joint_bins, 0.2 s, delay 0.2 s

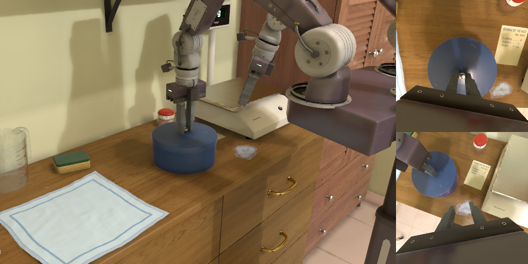R joints -42 35 111 1 16 -1, 383 105 182, 22 20 -96, 67 -74 0, 42. L joints 15 50 101 0 29 -14, 438 286 105, 0 0 -100, 0 -100 0, 20. Torso joints 792. Camera -483 965 605, 72 -57 -41, -61 -79 4

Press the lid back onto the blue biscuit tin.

128 128 129 128 128 128 97 128 125 130 128 128 128 27 128
